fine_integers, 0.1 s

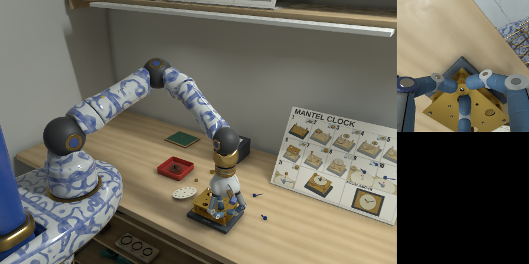R 294 -386 62, 0 -1 -100, -25 97 -1, 18, tips 0 -17 130, 17 3 132, -12 11 130. Base. Camera -446 -791 766, 74 50 -45, 56 -83 0
29373,-38577,6212,3991,-31107,113,1753,0,-1693,13041,1678,332,13226,-1234,1059,13043,0,0,0

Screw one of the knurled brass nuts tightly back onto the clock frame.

29404,-38522,6179,4052,-31092,94,2280,0,-1928,13042,1916,461,13222,-1373,1134,13045,2,-2,-1
